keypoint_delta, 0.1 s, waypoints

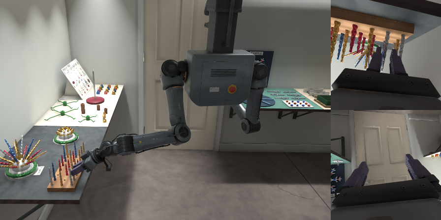R 377 682 1940, -23 63 74, -95 3 -32, 94. L -399 753 1040, -82 57 -1, 2 0 -100, 24. Base. Camera 1594, 1 39 92, 100 -3 0

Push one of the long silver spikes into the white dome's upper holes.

R500499501500503499500502499 L495511499497494501498496501 B500500500
